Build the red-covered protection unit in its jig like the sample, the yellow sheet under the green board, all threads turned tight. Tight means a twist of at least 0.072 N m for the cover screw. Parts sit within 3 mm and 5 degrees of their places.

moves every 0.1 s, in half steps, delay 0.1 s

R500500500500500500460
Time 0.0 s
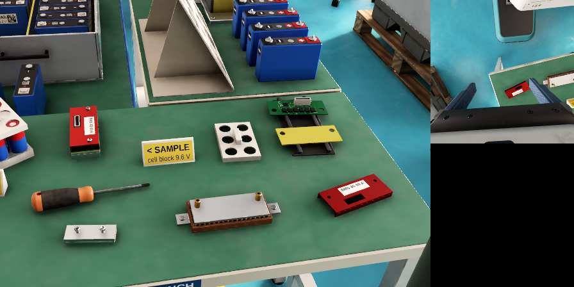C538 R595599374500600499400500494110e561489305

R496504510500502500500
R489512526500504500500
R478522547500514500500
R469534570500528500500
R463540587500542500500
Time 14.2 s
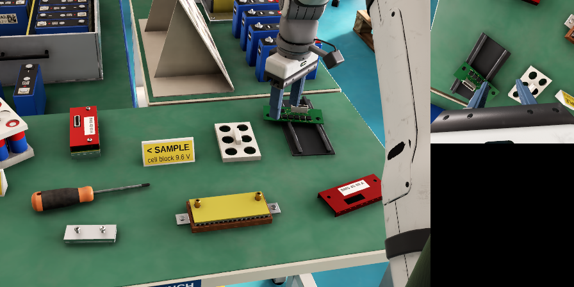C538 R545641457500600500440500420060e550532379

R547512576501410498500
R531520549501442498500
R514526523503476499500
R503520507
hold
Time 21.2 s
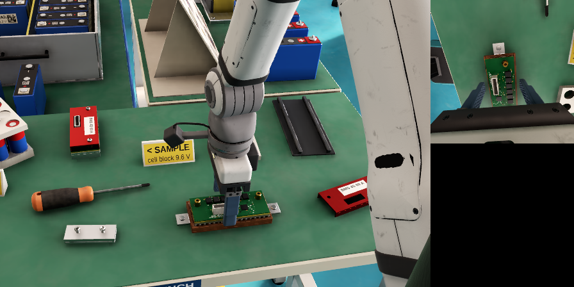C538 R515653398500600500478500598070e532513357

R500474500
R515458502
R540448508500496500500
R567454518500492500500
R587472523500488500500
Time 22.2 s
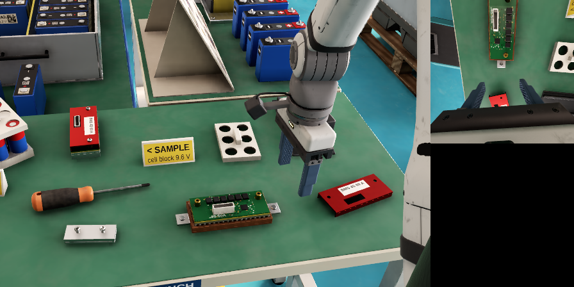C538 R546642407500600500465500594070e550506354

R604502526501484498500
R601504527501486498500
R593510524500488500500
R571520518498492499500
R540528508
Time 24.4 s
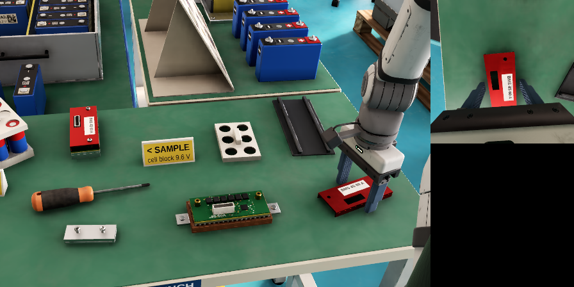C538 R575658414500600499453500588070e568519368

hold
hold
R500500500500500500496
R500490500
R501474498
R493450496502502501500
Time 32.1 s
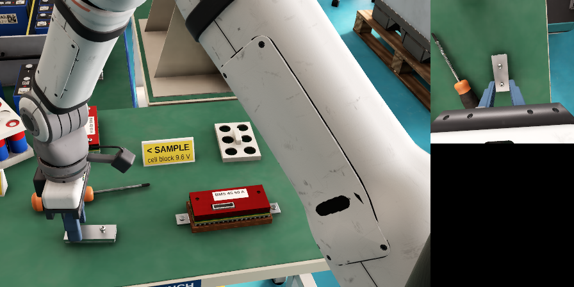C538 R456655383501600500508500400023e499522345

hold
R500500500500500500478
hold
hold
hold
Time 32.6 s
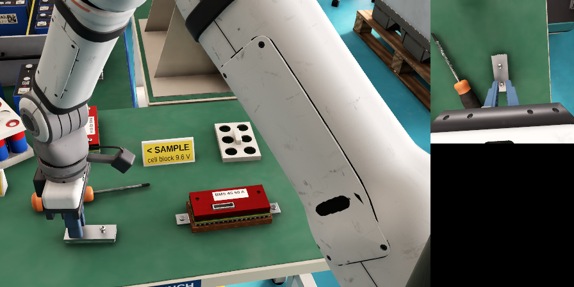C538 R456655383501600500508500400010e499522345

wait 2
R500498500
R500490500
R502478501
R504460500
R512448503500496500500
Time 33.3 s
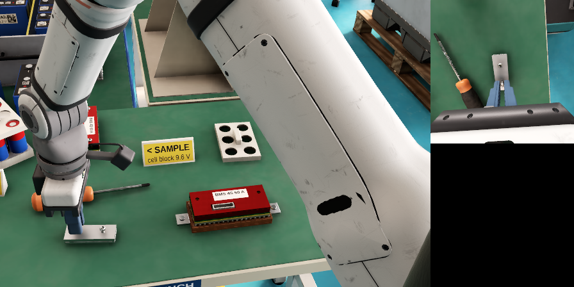C538 R456653383500600500508500400008e500521345

R539446512500484500500
R569452521500472500500
R589470527500462500500
R598488527500456500500
R600498529501456498500
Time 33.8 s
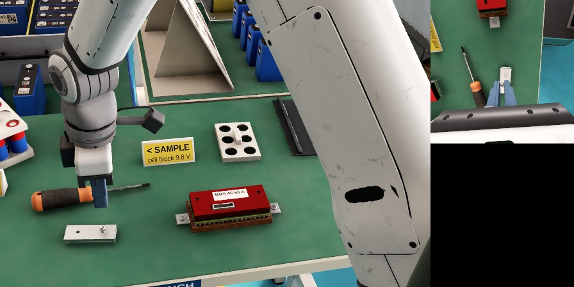C538 R469641387500600500526500403008e511512343

R602498530501456498500
R602500530501454498500
R602500530501454498500
R602500530501456498500
R600500529500456500500
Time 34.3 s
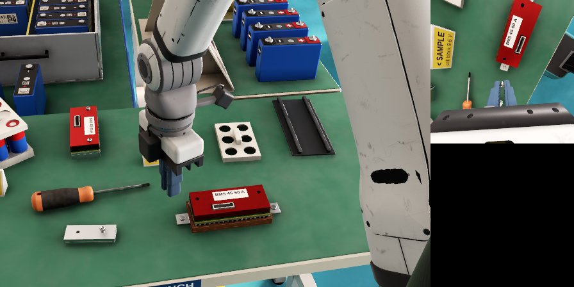C538 R495641394500600500562500422008e525508347

R600500529500454500500
R599500530501456498500
R595502528501462498500
R584506524499470497500
R558512517499482497500
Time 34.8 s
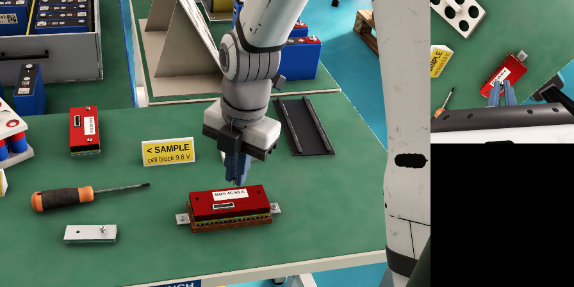C538 R521641402499600500587501451008e539506351

R531516510501492498500
R514512504
R504504500
hold
hold
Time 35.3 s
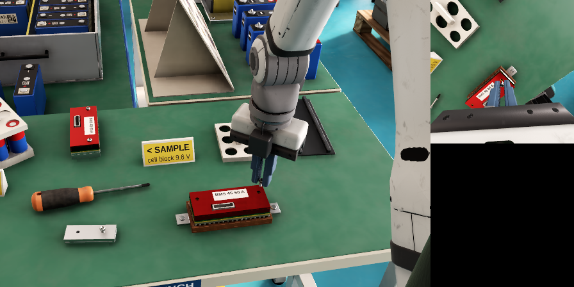C538 R530644404500600500591500459008e542508354

hold
R498504499
R498508499
R498512499
R498516499
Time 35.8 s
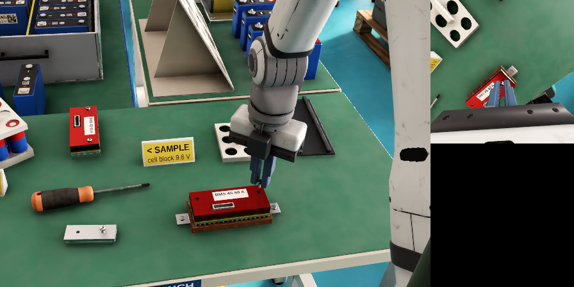C538 R530645404500600500591500459008e542508355

R500518500
R500516500
R500512500
R501510498
hold
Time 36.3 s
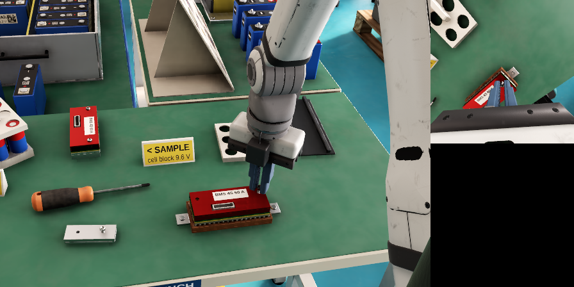C538 R530648404500600500591500459008e541510357

hold
R500506500
R500504500
R500502500
R499502502
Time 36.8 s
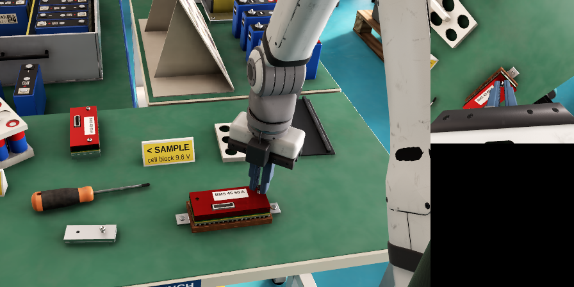C538 R530648404500600500591500459008e541510357

hold
R497502501
R498502499
R498502496
R500502496
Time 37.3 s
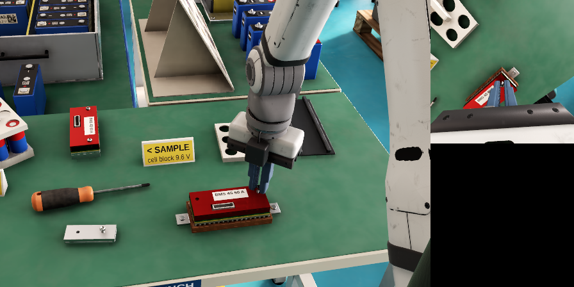C538 R529648405500600500591500459008e541510357

hold
R502502497
R504502498
hold
R503502502
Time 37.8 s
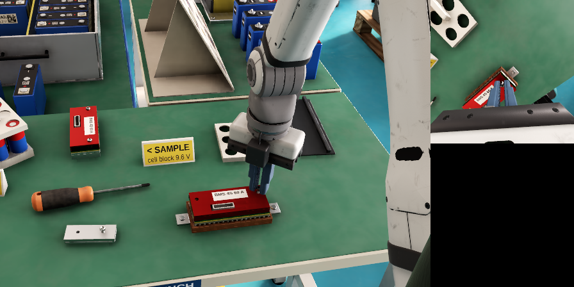C538 R530648404500600500591500459008e541510357

hold
R501502503
R499500502
R497500501
hold
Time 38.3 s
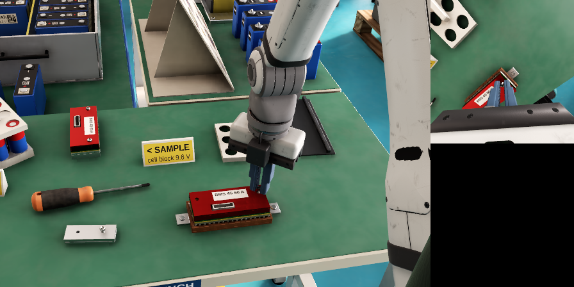C538 R530648404500600500591500459008e541510357

R499502497
R499504497
R501506498
R500506500
R500502500
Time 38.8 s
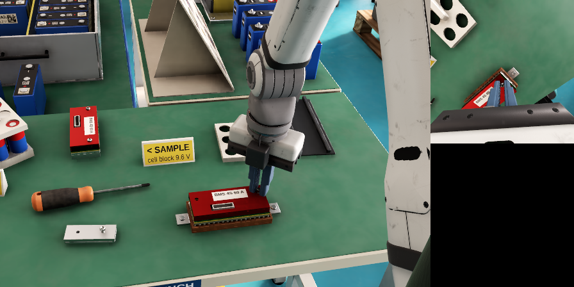C538 R530649404500600500591500459008e541510358

hold
hold
R500502500500550500500
R500502500499600502500
R500502500499622502500
R500502500500624500500
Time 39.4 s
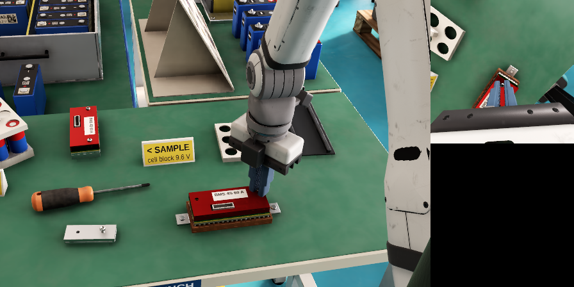C538 R530649404500600500572500430008e541511358

R500502500500626500500
R500502500502626501500
R500502500502624501500
R500502500499624502500
R500502500499626502500
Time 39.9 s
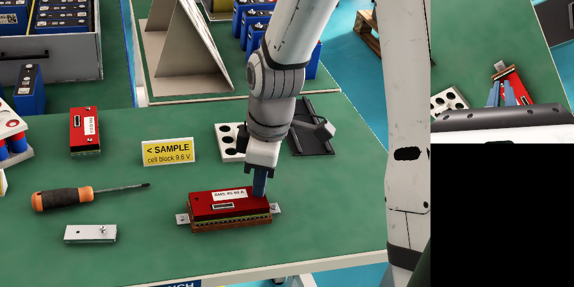C538 R530649404500600500469501405008e541511358

R500502500499626502500
R500502500499624502500
R500502500499624502500
R500500500500626500500
R500500500500626500500
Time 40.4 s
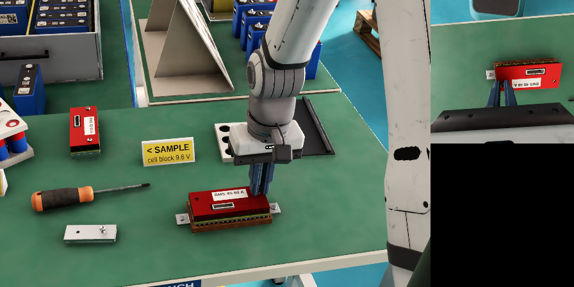C538 R530649404500600500401500487008e541511358

R500500500501624503500
R500500500502624501500
R500500500500624500500
R500500500499624502500
R500500500501624503500
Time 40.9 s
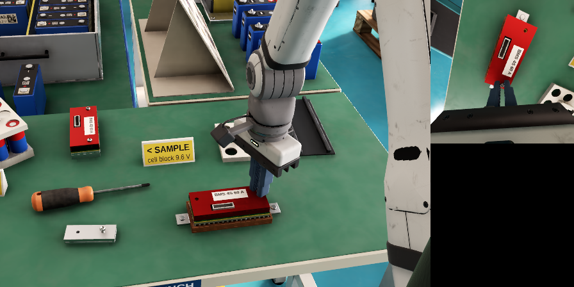C538 R530649404500600500446500584008e541511358

R500500500502624501500
R500500500500624500500
R500500500500624500500
R500500500500624500500
R500500500500616500500
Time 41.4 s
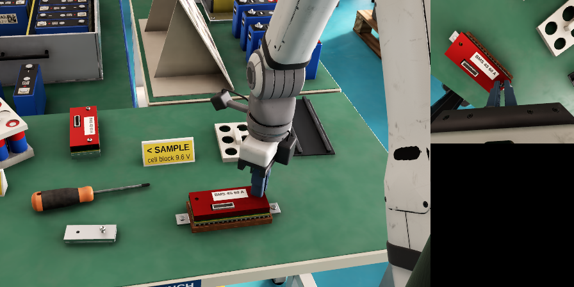C538 R530649404500600500552500585008e541511358

R500500500500574500500
R500500500502530501500
hold
hold
R500500500500498500514
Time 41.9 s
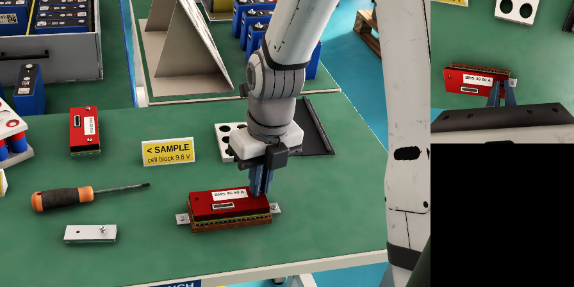C538 R530649404500600500590500544008e541511358

hold
hold
hold
R498498499
R498482499
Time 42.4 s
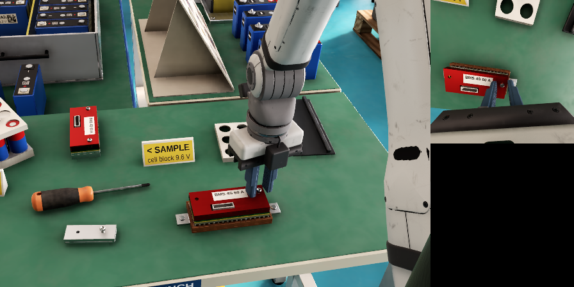C538 R530649404500600500589500545022e541511358

R492466498500498500500
R463458487500486500500
R430462476500472500500
R407476468500456500500
R396490467500444500500
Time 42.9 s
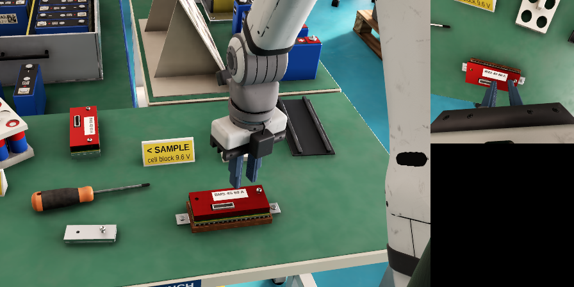C538 R520641401500600501582499557022e538506351

R393498467498438499500
R392502466497438501500
R393502465499438502500
R393500465499438502500
R393500465500438500500
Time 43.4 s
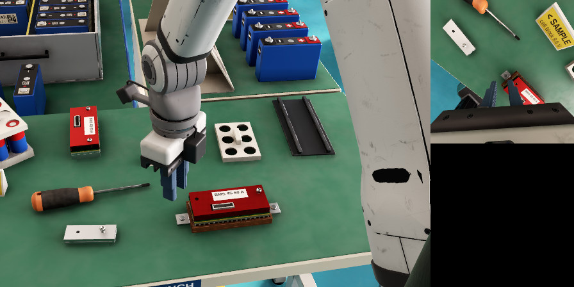C538 R492641392501600500540500592022e524507346

R394504466500440500500
R404516469499446502500
R417528475499456502500
R449536483499476502500
R481536493501492503500
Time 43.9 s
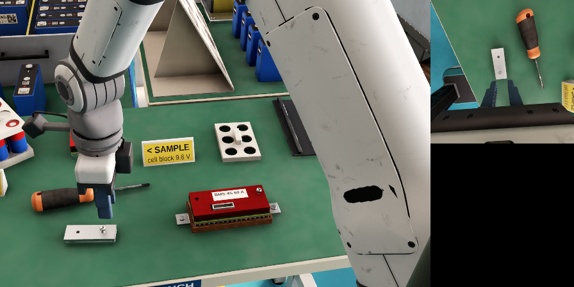C538 R467645384501600500493500600022e510513343

R498522499
R502508501500500500500
R500500500
hold
R500502500
R500514500
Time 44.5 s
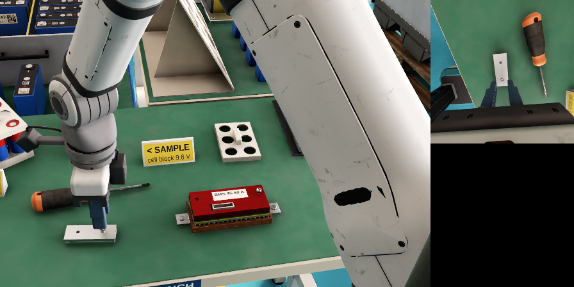C538 R466649384500600500492500600022e507516344

R500526500
R500528500
R500522500
R500512500
hold
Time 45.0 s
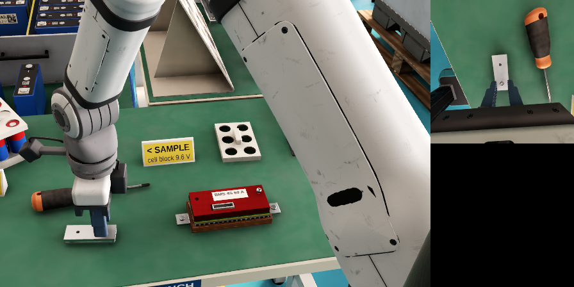C538 R466654384500600500492500600022e504519347

R500500500
hold
R500500500500500500478
hold
hold
hold
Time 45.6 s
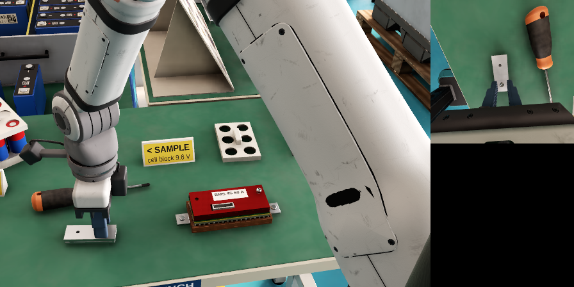C538 R466655384500600500492500600015e504519347

hold
hold
R501498498
R501488498
R500476500500498500500
R503458502500486500500
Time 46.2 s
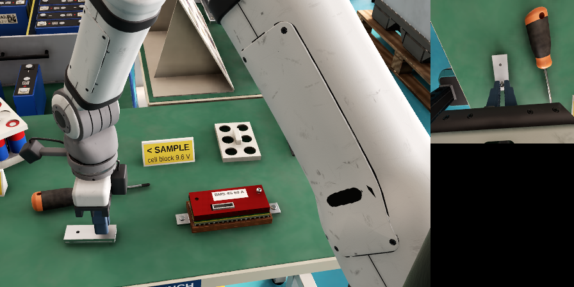C538 R466653384500600500492500600008e504519346

R510446504500468500500
R517452506500434500500
R525468509500402500500
R528480512501386498500
R530484512501382498500
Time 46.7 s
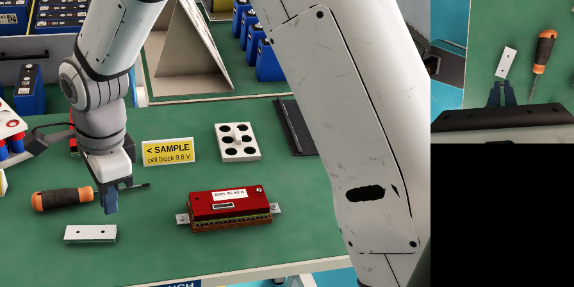C538 R470643385500600500440500580008e511512343

R532490513501382498500
R532494513500382500500
R532496513500382500500
R534498514501382498500
R534500514501380498500
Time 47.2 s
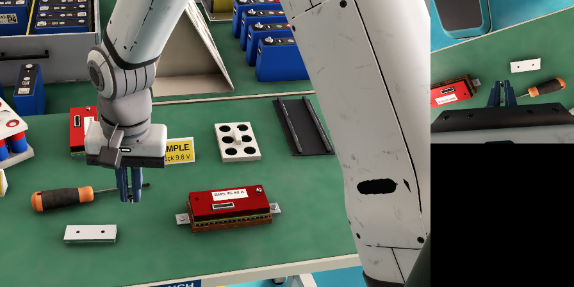C538 R479641388499600500401499486008e516510344

R534500514501380498500
R532498513501382498500
R533498511501382498500
R533500511501382498500
R534500514501382498500
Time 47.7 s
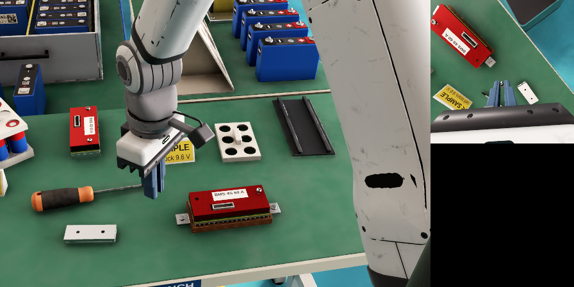C538 R487641392500600500465500406008e520509345

R534500514501382498500
R534500514501380498500
R532500513500380500500
R532502513500382500500
R535504512501388498500
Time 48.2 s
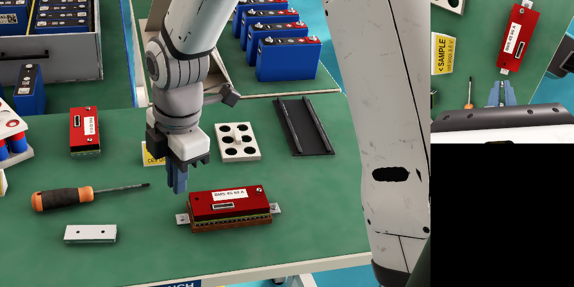C538 R496641395500600500566500425008e525508347

R535504512501398498500
R529510511501428498500
R523516509500462500500
R513512506500486500500
R503504502500496500500
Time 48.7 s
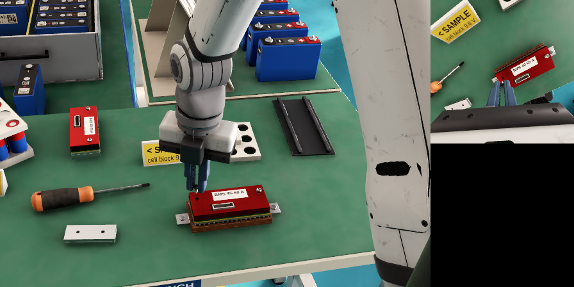C538 R503644398500600500598500480008e528509350

R500500500
hold
hold
R500502500
R499508497
R498512499
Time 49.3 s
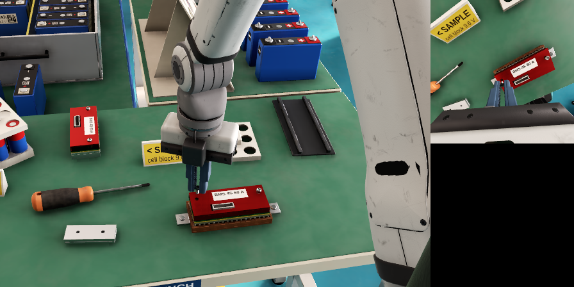C538 R503644398500600500598500481008e528509351

R498516499
R500516500
R501516498
R500514500
R500510500
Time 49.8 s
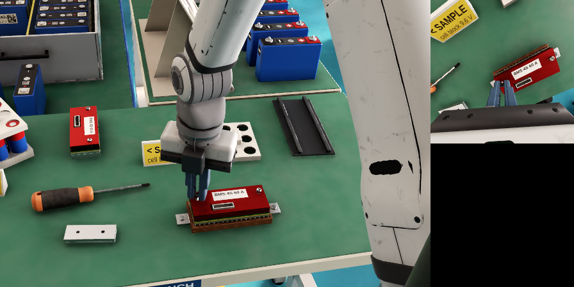C538 R503648398500600500598500481008e527511353

hold
R500512500
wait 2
R500506500
R500504500
R500502500
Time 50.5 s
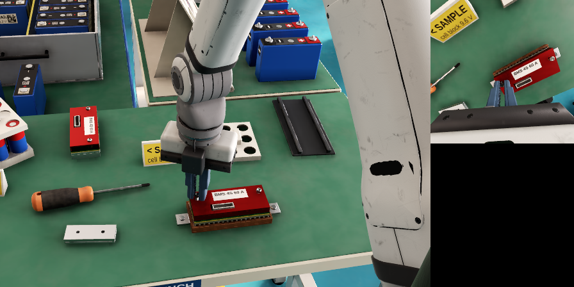C538 R503648398500600500598500481008e527511353

R499502502
hold
R497502501
hold
R498502499
R499502497
hold
R502502497
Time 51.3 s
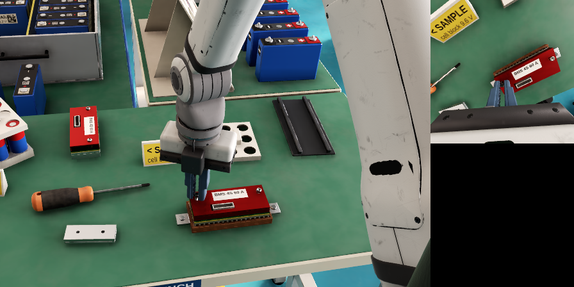C538 R503648398500600500598500481008e527511353

hold
R504502498
R503502499
R502502501
R501502503
hold
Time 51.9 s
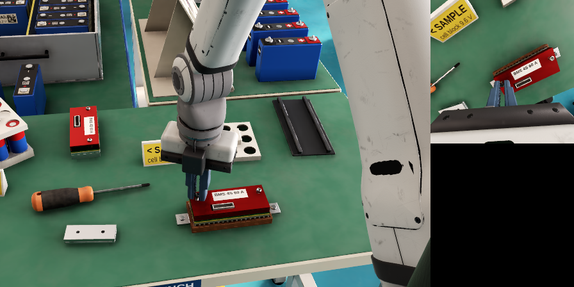C538 R503648398500600500598500481008e527511353

R499502502
hold
R498502499
R498504499
R499506497
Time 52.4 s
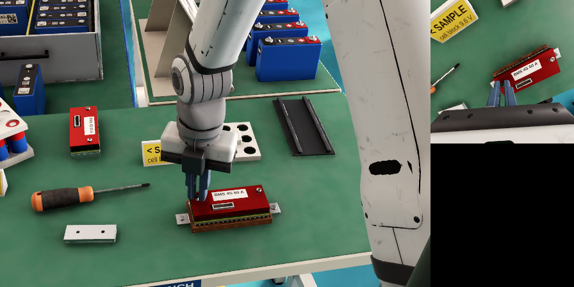C538 R503648398500600500598500481008e527511353

R499506497
hold
hold
R500502500499550502500
R500502500499600502500
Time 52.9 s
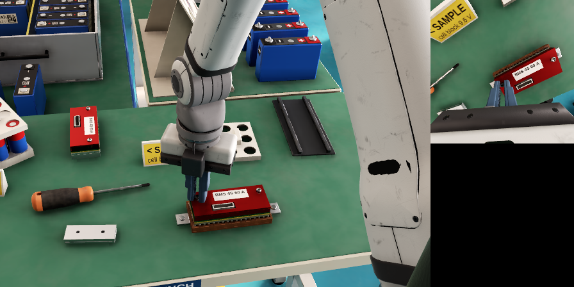C538 R503649398500600500598500481008e526512354

R500502500500622500500
R500502500500624500500
R500502500499624502500
R500502500499624502500
R500502500499624502500
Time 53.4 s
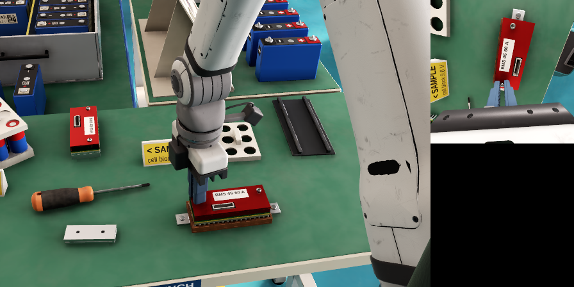C538 R503649398500600500536500407008e526512354

R500502500500624500500
R500502500500626500500
R500502500499626502500
R500502500499624502500
R500502500499624502500
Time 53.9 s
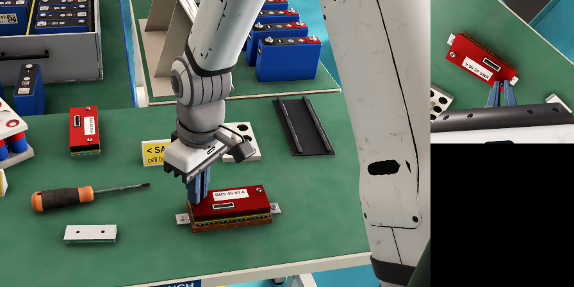C538 R503649398500600500431500427008e526512354

R500502500499626502500
R500502500499626502500
R500502500499624502500
R500502500499624502500
R500502500500626500500
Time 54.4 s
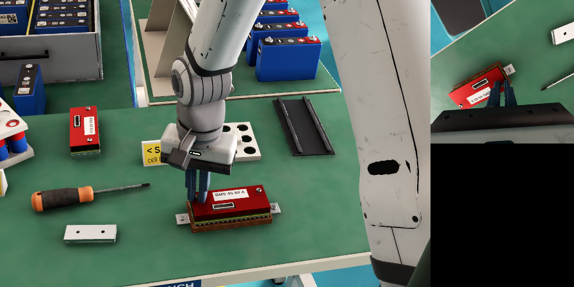C538 R503649398500600500405500530008e526512354

R500502500500626500500
R500500500501624503500
R500500500501624503500
R500500500500624500500
R500502500500624500500
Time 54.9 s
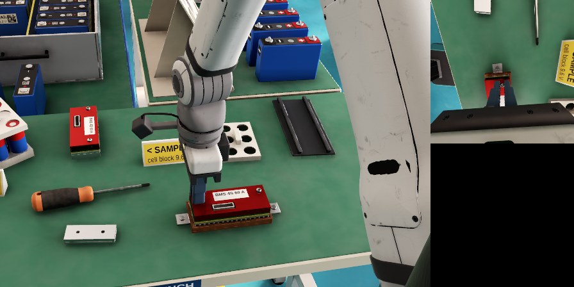C538 R503649398500600500486500599008e526512354

R500500500499624502500
R500500500499616502500
R500500500500574500500
R501500498500530500500
hold
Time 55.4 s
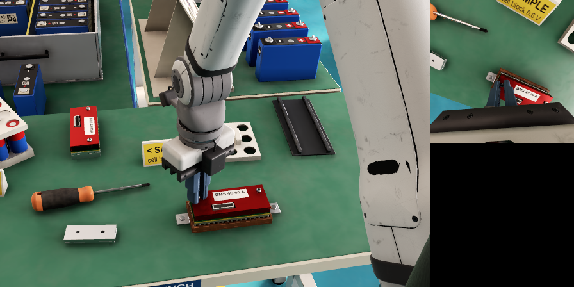C538 R503649398500600500575500566008e526512354

hold
R500500500500498500510
R500500500500500500507
R500500500500500500500
hold
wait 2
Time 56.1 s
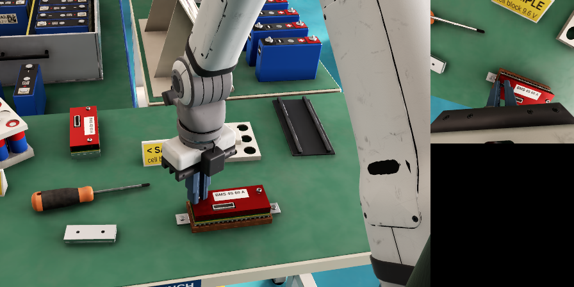C538 R503649398500600500577500564008e526512354

hold
hold
R500500500500492500500
R498500499500450500500
R498500499500404500500
